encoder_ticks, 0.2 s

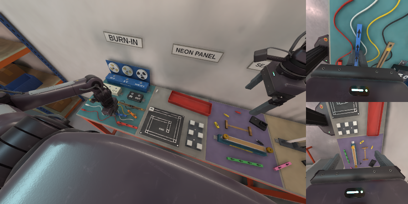R joints 151 41 -135 110 -77 39 -124, 443 -237 1171, 0 0 -100, 100 0 0, 110. L joints -3 78 -21 114 -72 -20 31, 326 381 840, 0 0 -100, 99 15 0, 11. Torso joints 776. Base. Camera 120 26 1473, 51 19 -84, 35 -94 0
3765,2515,511,3305,1176,2496,641,110,2016,2940,1807,3340,1227,1820,2398,11,776,0,0,2048

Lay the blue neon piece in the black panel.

3765,2515,511,3305,1176,2496,641,110,2017,2957,1816,3355,1219,1834,2413,9,776,0,0,2048
